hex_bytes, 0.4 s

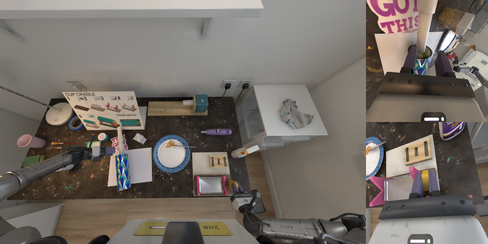R 292 760 -85, -11 57 82, 99 16 2, 11. L -445 775 105, 71 67 19, 65 -74 18, 43. Base. Head 0 69. Camera 864, 0 93 36, 100 0 0

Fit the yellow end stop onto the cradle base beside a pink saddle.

7BD8038037FC7E5802FF18008008008008008008BA800800800800800
